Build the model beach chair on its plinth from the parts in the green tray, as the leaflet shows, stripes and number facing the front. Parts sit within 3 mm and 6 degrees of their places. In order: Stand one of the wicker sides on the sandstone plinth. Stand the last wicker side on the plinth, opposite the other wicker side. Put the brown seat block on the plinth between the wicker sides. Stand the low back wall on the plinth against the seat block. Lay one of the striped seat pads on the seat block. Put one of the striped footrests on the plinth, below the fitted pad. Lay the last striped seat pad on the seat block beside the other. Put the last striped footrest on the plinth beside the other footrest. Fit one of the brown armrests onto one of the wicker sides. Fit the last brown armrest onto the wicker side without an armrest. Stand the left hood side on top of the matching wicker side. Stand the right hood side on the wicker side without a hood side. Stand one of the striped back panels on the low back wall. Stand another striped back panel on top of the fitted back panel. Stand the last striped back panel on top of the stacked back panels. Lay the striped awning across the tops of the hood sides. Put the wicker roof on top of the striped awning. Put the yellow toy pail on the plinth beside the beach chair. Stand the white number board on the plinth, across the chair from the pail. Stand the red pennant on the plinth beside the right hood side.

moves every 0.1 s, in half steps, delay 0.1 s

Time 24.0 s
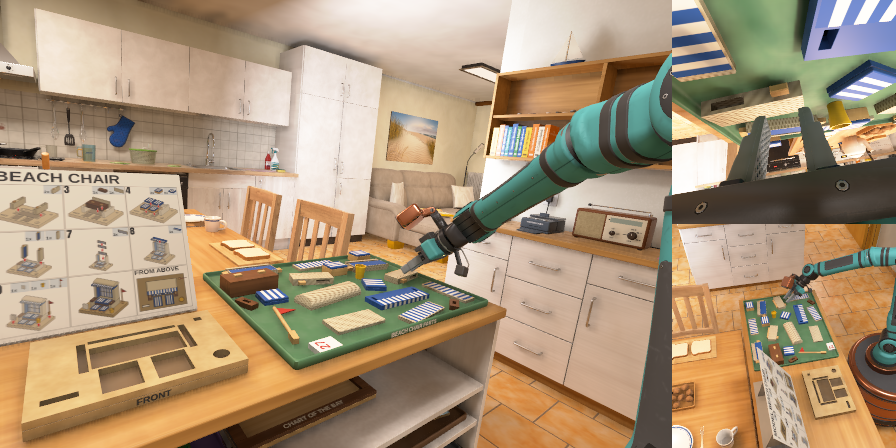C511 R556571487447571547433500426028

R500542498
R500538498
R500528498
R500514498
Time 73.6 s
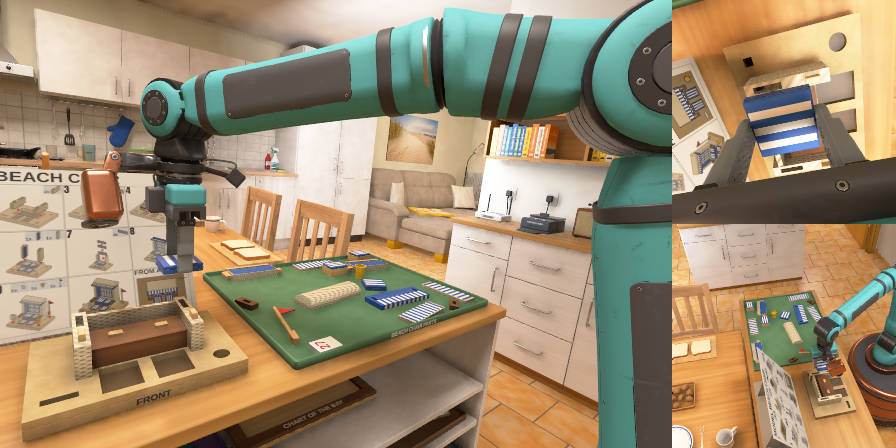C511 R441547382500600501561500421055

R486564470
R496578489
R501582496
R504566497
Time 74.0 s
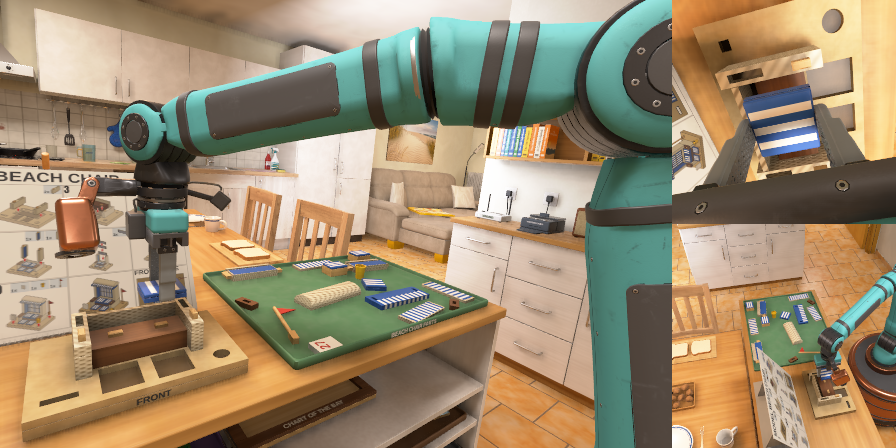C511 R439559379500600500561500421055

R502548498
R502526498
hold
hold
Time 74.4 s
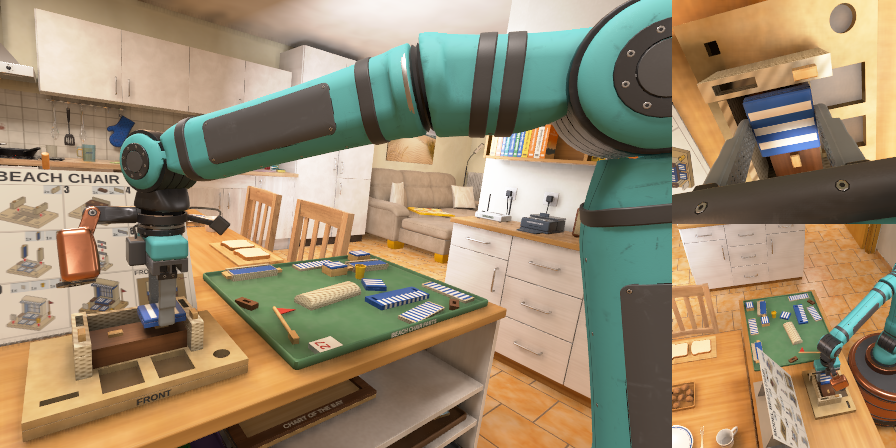C511 R439565379500600500561500421055

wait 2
R502500500
R502504500
R502508500
R502510498
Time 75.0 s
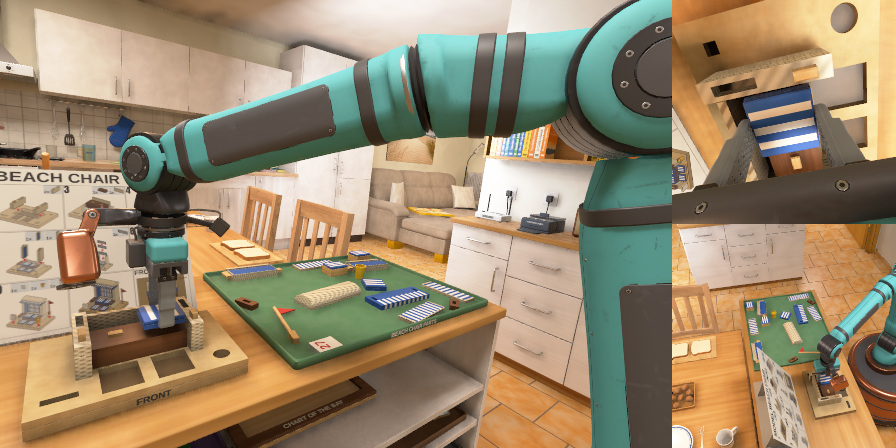C511 R439566379500600500561500421055

R504510497
R504512497
R504510499
hold
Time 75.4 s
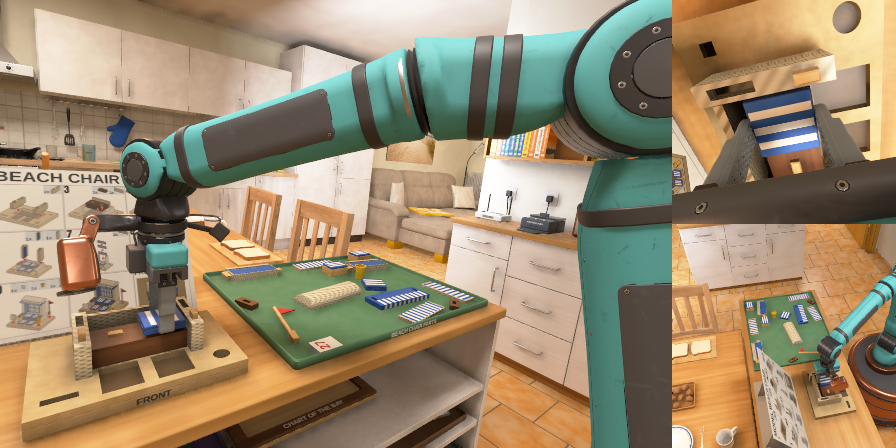C511 R439568379500600500561500421055

R502500500
hold
hold
R502498500500500500510
R502498498500500500507
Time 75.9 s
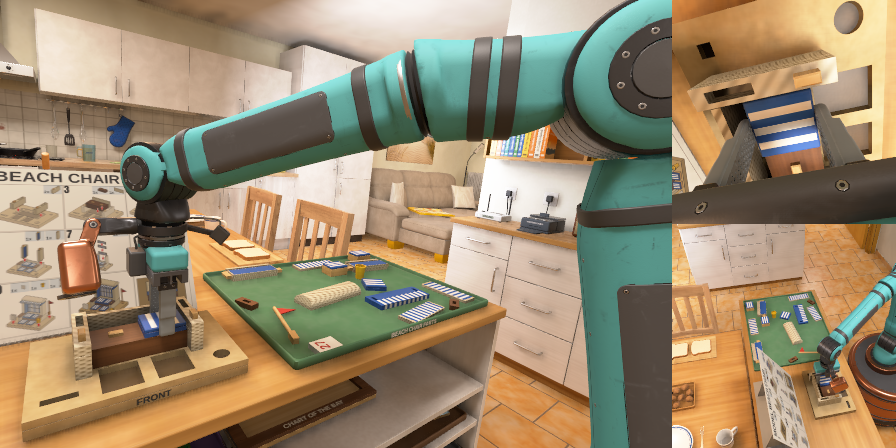C511 R439569379500600500561500421064

hold
hold
R502490500
R502476500
R504458499
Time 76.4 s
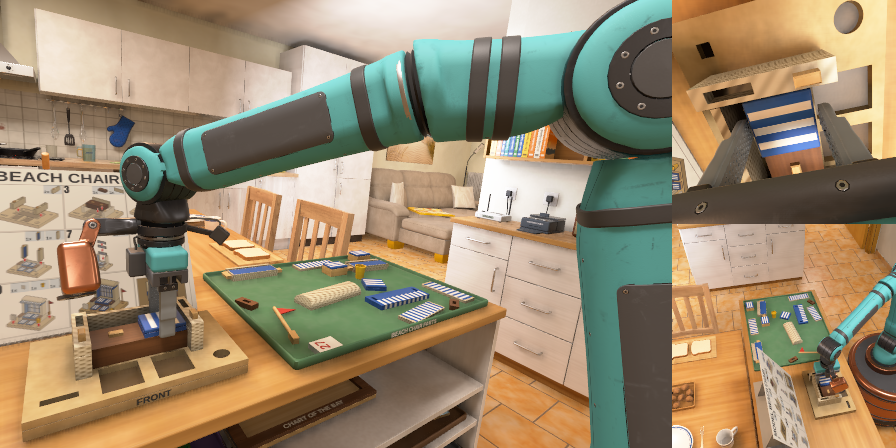C511 R439568379500600500561500421062

R504442501
R511438514
R523444536
R541456568
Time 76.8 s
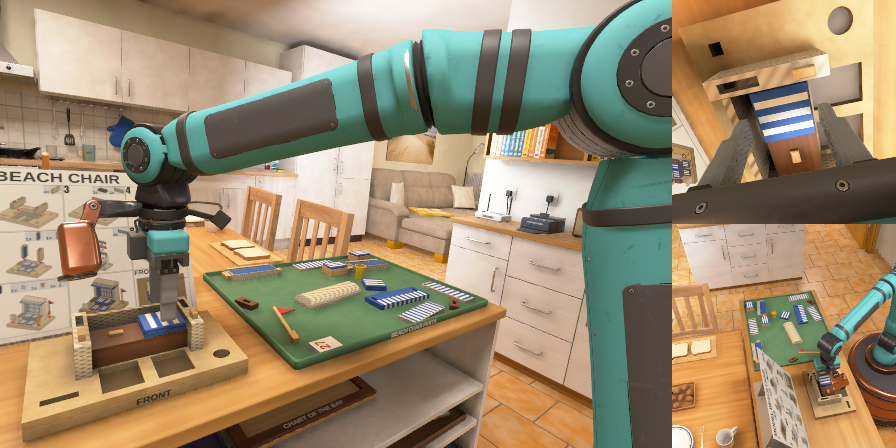C511 R440560380500600500561500421062

R561468598
R574478622500500500494
R583486637
R586492643
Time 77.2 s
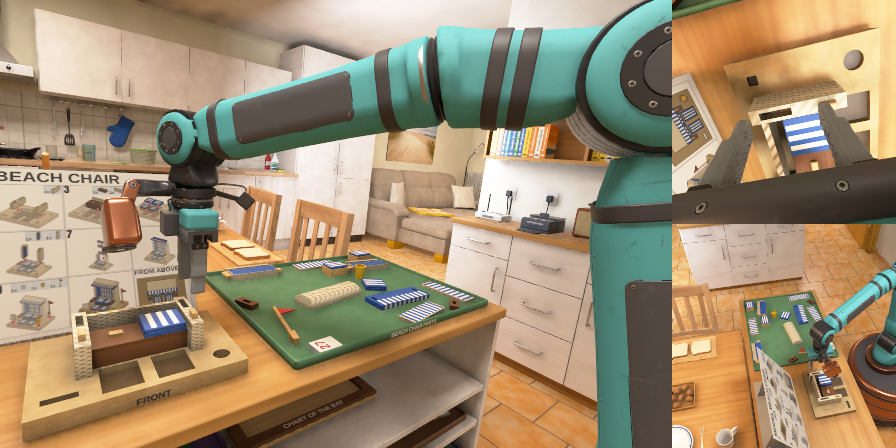C511 R449555396500600499561500421056

R589496646502502500500
R589500648
R589504648
R589506648
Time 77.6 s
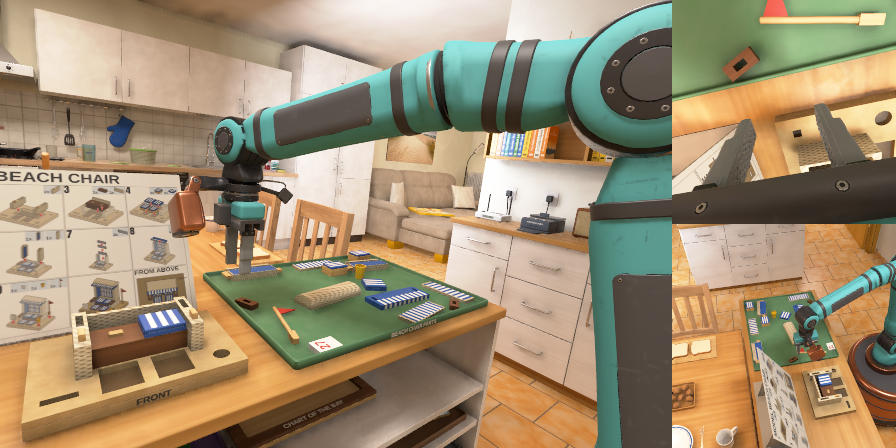C511 R462555419499600499560500420056

R589508648
R589508648
R589512648
R589514648
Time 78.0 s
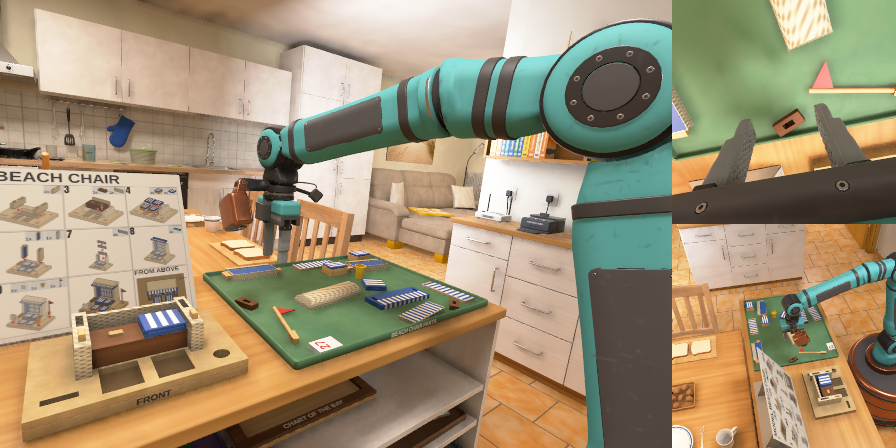C511 R476557443499600499560500420056

R589516648
R589518648
R589522646502502500500
R586524643
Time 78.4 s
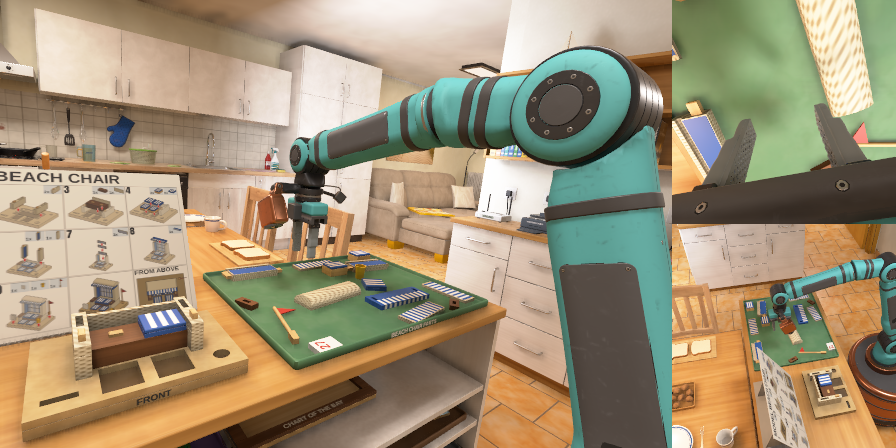C511 R490559467499600499560500420056

R582528635
R574530620
R562532600
R547532577
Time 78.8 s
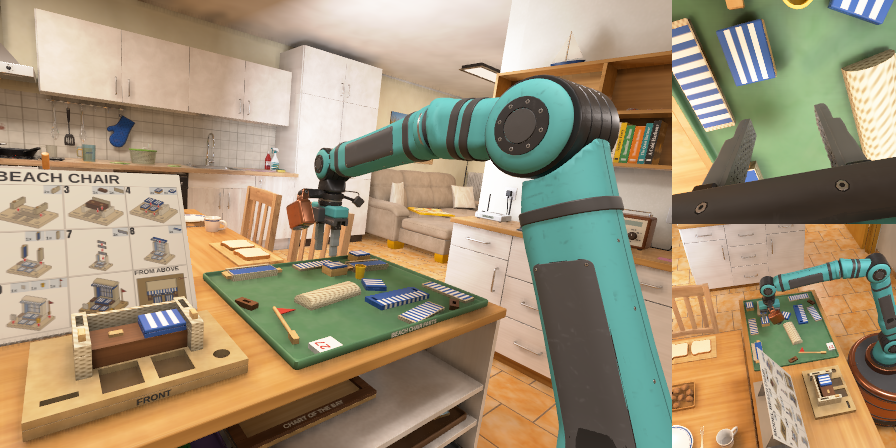C511 R502564488499600500560500420056

R532530551
R518524529
hold
hold
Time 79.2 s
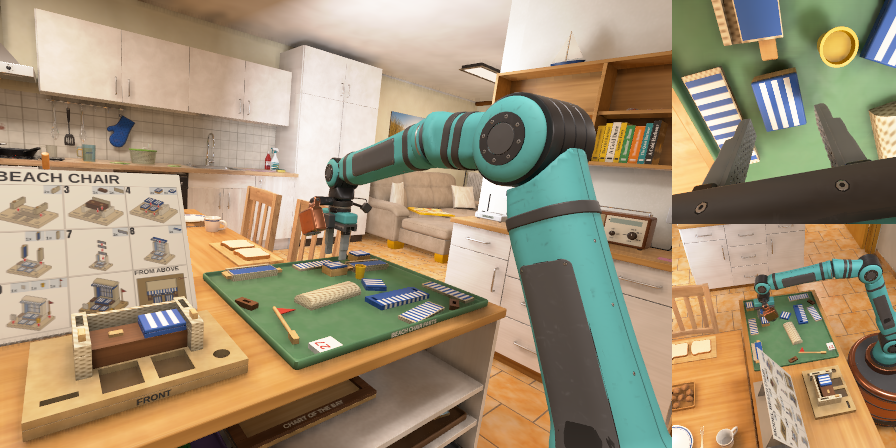C511 R507569497499600500560500420056

hold
hold
R504508499
R504518499
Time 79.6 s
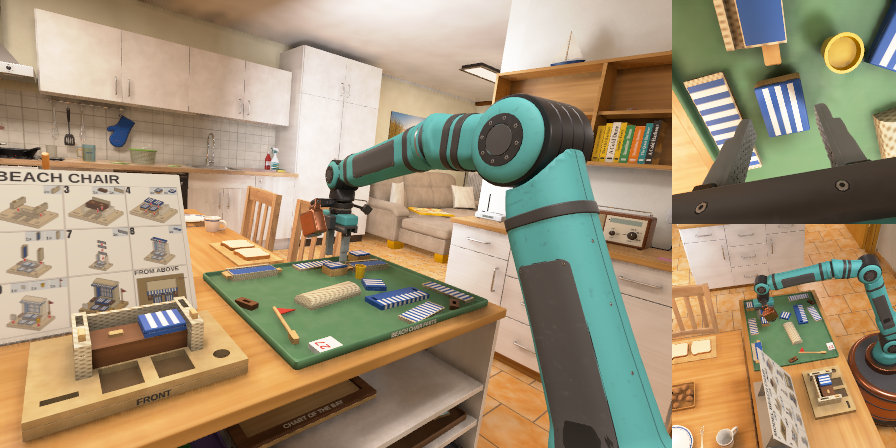C511 R507570497500600500560500420056

R504532499
R502538500
R502536500
R502526500
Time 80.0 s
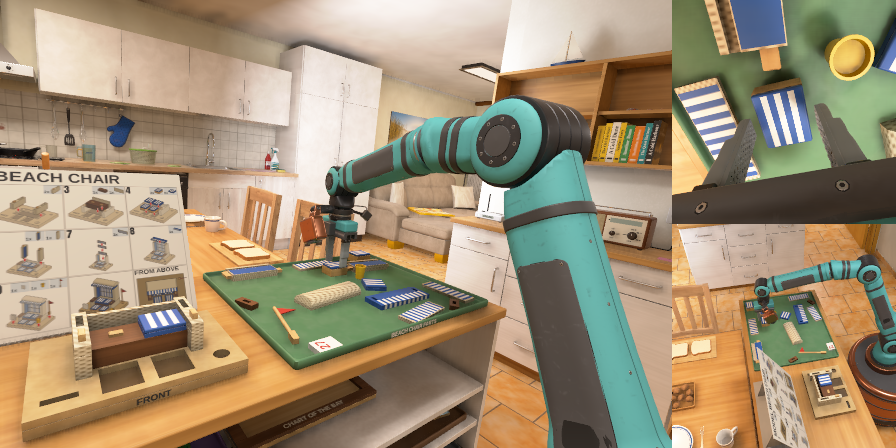C511 R507576497500600500560500420056

R502514500
R502506500500500500460
R502502498500500500460
R502500498500500500460
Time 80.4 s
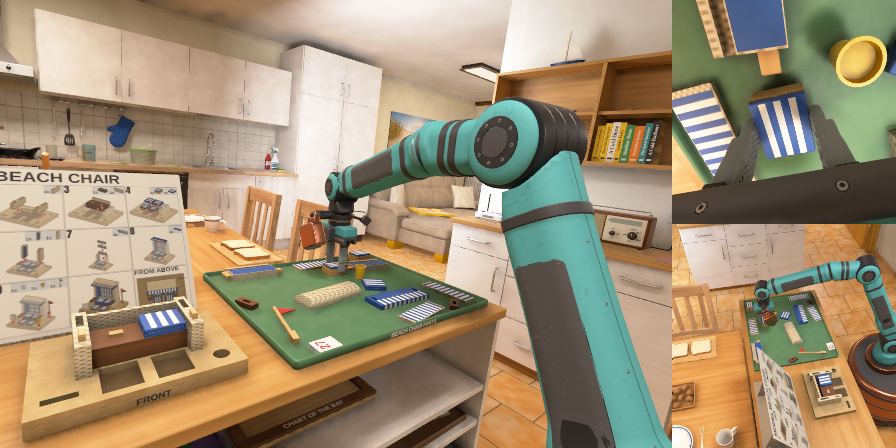C511 R507578497500600500560500420045

R502500498500500500490
R502496498500500500490
R502484498500500500490
R501466494500502500500
R491446473500508500500
R480434447500516500500
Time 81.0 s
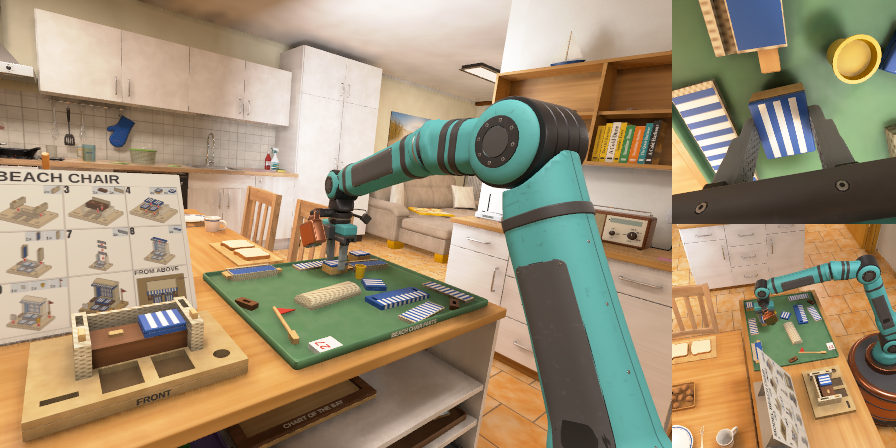C511 R507574497500600500559500419045

R463430409500530500500
R449430379500540500500
R436434357500548500500
R432440346500552500500
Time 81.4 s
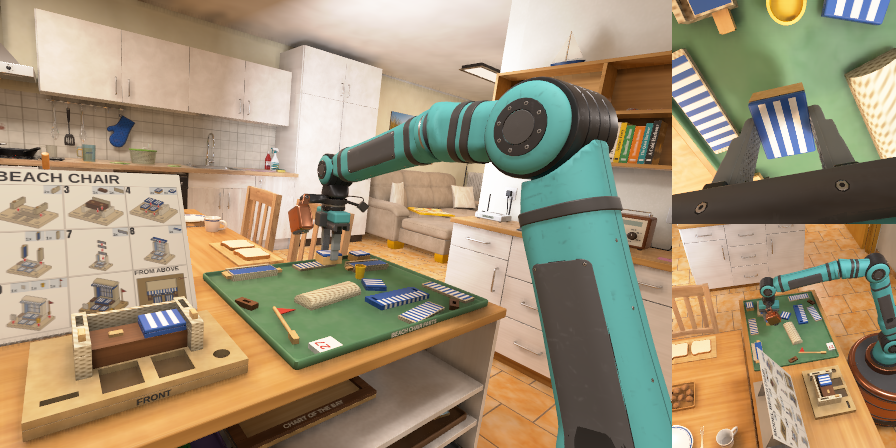C511 R500564480500600500542500409045

R431444342498554500500
R431450338498554502500
R431452338498554502500
R430456336498554502500
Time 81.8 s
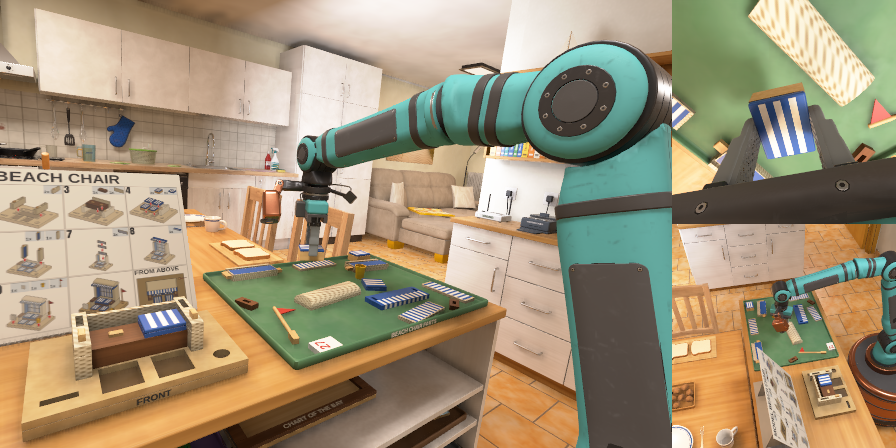C511 R488555454500600501513500401045

R428458336498556500500
R428460334498556500500
R428462334500556500500
R428464334500556502500
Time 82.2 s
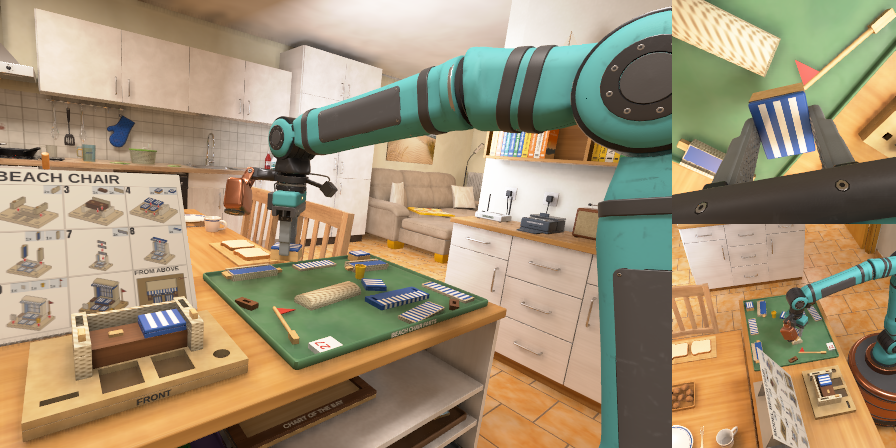C511 R476549428501600500482500402045

R428468333500556502500
R428470333498556502500
R428472333498556502500
R428476334498556500500
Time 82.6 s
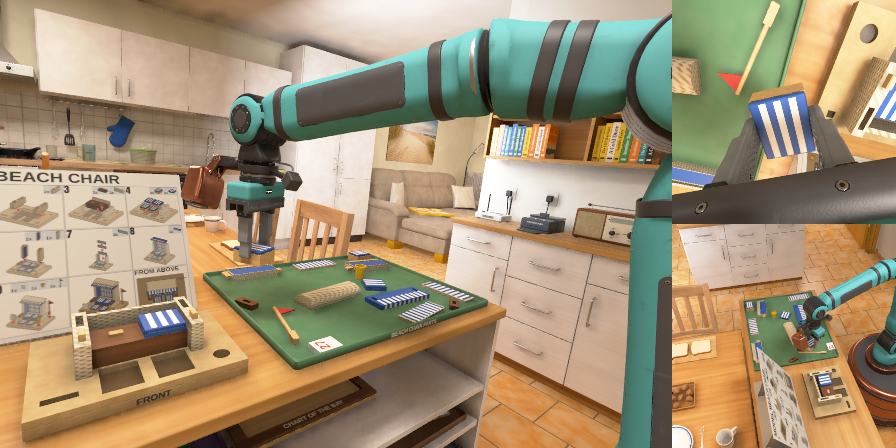C511 R465545402500600501452501412045

R431482338498554500500
R434488346498552500500
R442496364498546502500
R450506387498538502500
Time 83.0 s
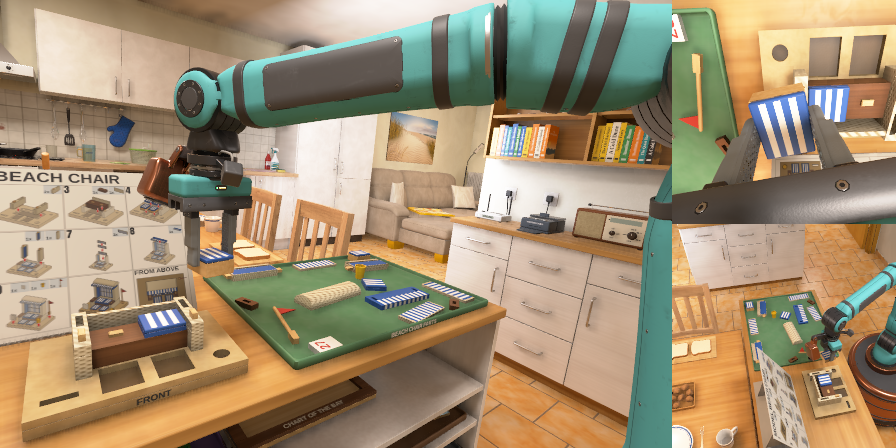C511 R454543377500600501429501430045

R467524421498526502500
R479548451498516500500
R491580475
R496604491
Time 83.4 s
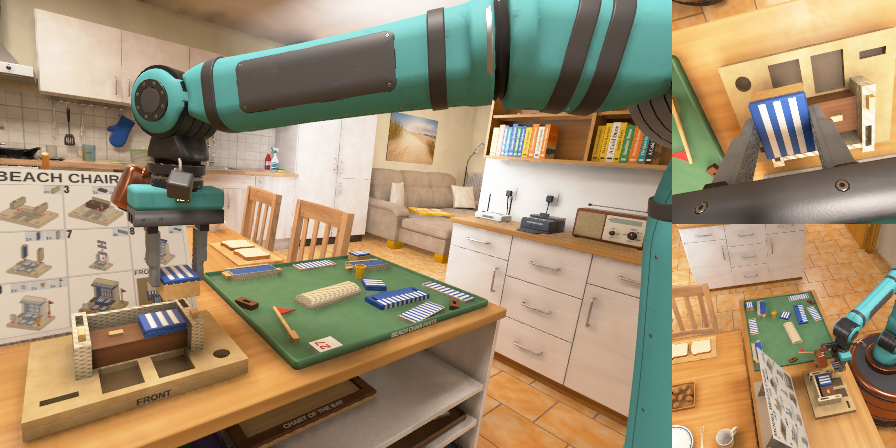C511 R449549367500600500421500439045

R501612496
R502604498
R504580497
R502556500
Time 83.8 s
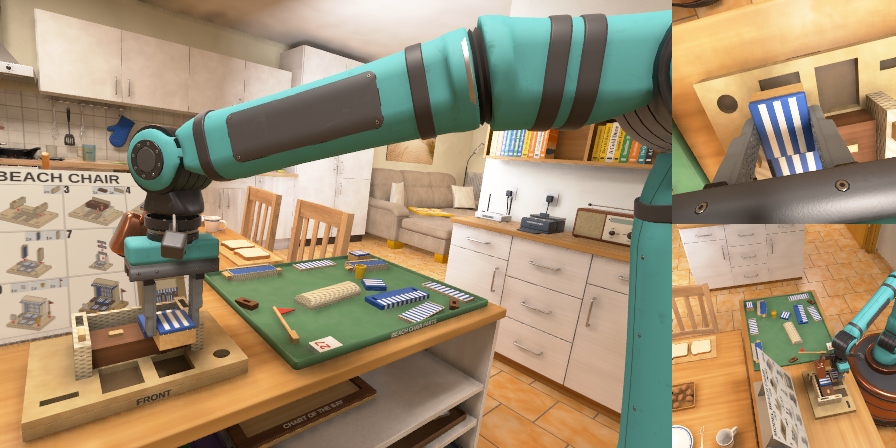C511 R449567366500600500421500439045

R504530499
R502514500
hold
hold
